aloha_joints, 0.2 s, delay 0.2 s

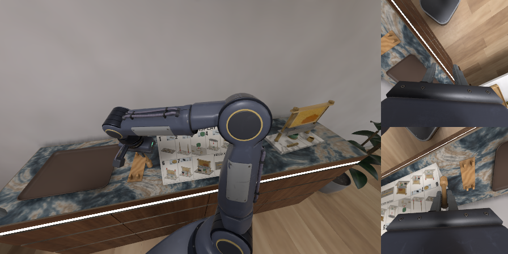R joints -32 22 8 94 -34 78 88, 426 -61 253, 20 -17 -97, 63 77 0, 14. L joints -71 30 -108 88 12 90 -5, 372 331 317, 0 0 -100, -49 87 0, 42. Torso joints 583. Base. Camera 44 -42 687, 65 -40 -64, -53 -85 0
[-1.244, 0.519, -1.878, 1.530, 0.211, 1.563, -0.085, 0.38, -0.560, 0.384, 0.142, 1.637, -0.596, 1.355, 1.544, 0.13, 0.583, 0.000, 0.000, 0.000]

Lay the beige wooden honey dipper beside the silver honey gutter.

[-1.245, 0.520, -1.879, 1.530, 0.211, 1.563, -0.085, 0.38, -0.560, 0.383, 0.143, 1.638, -0.595, 1.355, 1.544, 0.00, 0.583, -0.009, -0.026, -0.182]
